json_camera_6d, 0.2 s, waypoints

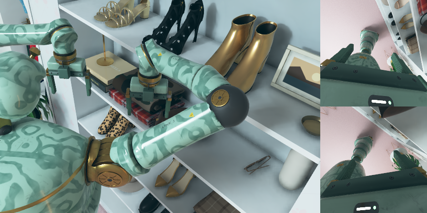R -39 19 934, -5 78 62, 100 7 1, 110. L -306 -54 989, -5 78 62, 100 6 1, 110. Camera 2071, 6 -78 -62
{"right": {"position": [-0.039, 0.019, 0.934], "rotation": [0.036, -0.619, 0.785, 0.998, 0.065, 0.006], "gripper": 0.110}, "left": {"position": [-0.306, -0.054, 0.989], "rotation": [0.032, -0.619, 0.785, 0.998, 0.063, 0.009], "gripper": 0.110}}

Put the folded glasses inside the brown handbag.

{"right": {"position": [-0.040, 0.034, 0.947], "rotation": [0.036, -0.620, 0.784, 0.998, 0.066, 0.007], "gripper": 0.110}, "left": {"position": [-0.308, -0.039, 1.002], "rotation": [0.032, -0.619, 0.785, 0.998, 0.062, 0.009], "gripper": 0.110}}
